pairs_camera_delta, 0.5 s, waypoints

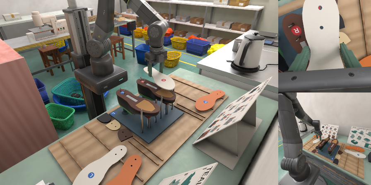R 90 -109 951, 3 82 57, 86 -31 40, 62. Base. Camera 650, -3 -83 -56

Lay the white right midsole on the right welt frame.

position x=-25 y=+30 z=-36 rotation rx=-1.0 ry=-11.9 rz=-7.7 grip=-3 | base forward=+0 left=+0 turn_left=+0.0
